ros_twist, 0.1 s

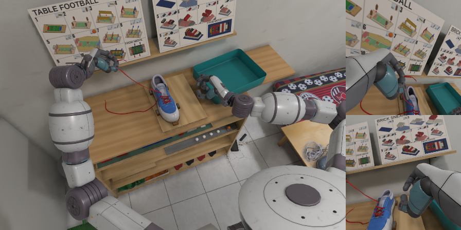R 792 -103 977, 52 63 -58, 85 -33 41, 3, tips 24 41 134, 26 75 136, 9 55 93. L 909 235 1161, 5 -79 -61, -100 -4 -2, 0, tips 24 -51 133, 28 -65 135, 9 -56 79. Base. Camera 176 271 1826, 51 -20 -84, -37 -93 0

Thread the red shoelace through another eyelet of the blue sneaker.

right_twist: {linear: {x: 0.000, y: 0.000, z: 0.000}, angular: {x: 0.00, y: 0.00, z: 0.00}}
right_gripper: {position: 0.003}
right_thumb: {thumb_x: 0.000, thumb_y: 0.000, thumb_z: 0.000}
right_index: {index_x: 0.000, index_y: 0.000, index_z: 0.000}
right_middle: {middle_x: 0.000, middle_y: 0.000, middle_z: 0.000}
left_twist: {linear: {x: 0.062, y: 0.137, z: -0.205}, angular: {x: 0.19, y: -0.01, z: 0.11}}
left_gripper: {position: 0.000}
left_thumb: {thumb_x: 0.000, thumb_y: 0.000, thumb_z: 0.000}
left_index: {index_x: 0.000, index_y: 0.000, index_z: 0.000}
left_middle: {middle_x: 0.000, middle_y: 0.000, middle_z: 0.000}
cmd_vel: {linear: {x: 0.000, y: 0.000}, angular: {z: 0.00}}
